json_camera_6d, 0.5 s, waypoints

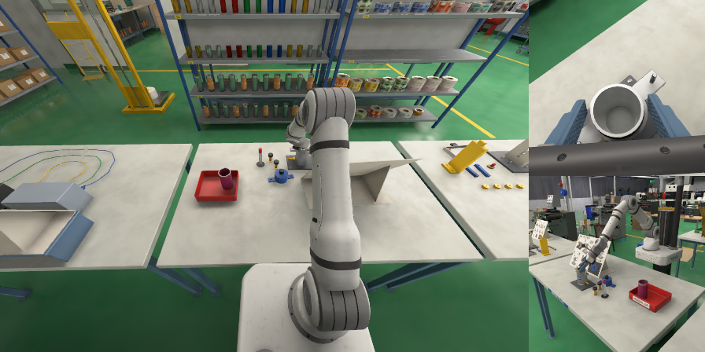R 215 -163 967, 39 9 92, 81 44 -39, 72. Base. Head 0 49. Camera 1604, 0 -66 -75
{"arm": {"position": [0.215, -0.163, 0.967], "rotation": [0.436, -0.895, -0.095, 0.812, 0.437, -0.386], "gripper": 0.072}, "base": [0.000, 0.000, 0.000], "head": [-0.002, 0.848]}

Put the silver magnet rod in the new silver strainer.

{"arm": {"position": [0.207, -0.183, 0.944], "rotation": [0.433, -0.896, -0.097, 0.818, 0.436, -0.374], "gripper": 0.033}, "base": [0.000, 0.000, -0.001], "head": [-0.002, 0.848]}
